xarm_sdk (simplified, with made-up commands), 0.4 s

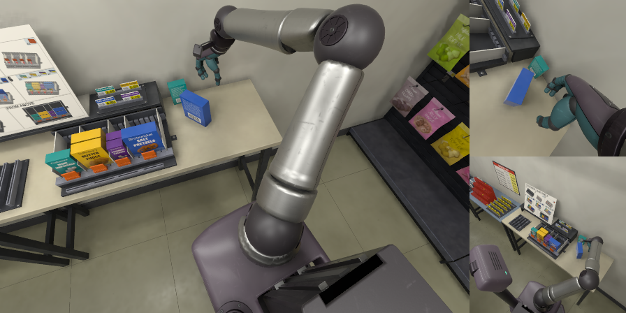R 616 -110 159, -12 -5 -99, 93 33 -13, 55, tips 15 12 124, 24 82 125, 6 82 125, -10 40 66, -22 39 59. Base. Camera 2 120 694, 45 -24 -86, -47 -88 0
arm.set_servo_cartesian([616.4, -109.6, 158.7, -172.4, 0.6, 109.5])
arm.set_gripper_position(486)
arm.move_thumb(14.9, 12.0, 124.3)
arm.move_index(24.1, 82.0, 125.1)
arm.move_middle(6.1, 82.0, 125.4)
arm.move_ring(-9.7, 40.1, 66.4)
arm.move_little(-21.6, 39.4, 59.0)
base.move(0.0, 0.0, 0.0)

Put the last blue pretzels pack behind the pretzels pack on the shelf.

arm.set_servo_cartesian([619.7, -87.2, 152.0, -174.9, 0.5, 140.0])
arm.set_gripper_position(485)
arm.move_thumb(15.0, 12.0, 124.3)
arm.move_index(24.1, 82.2, 125.1)
arm.move_middle(6.0, 82.1, 125.4)
arm.move_ring(-9.8, 39.9, 66.1)
arm.move_little(-21.4, 39.4, 59.0)
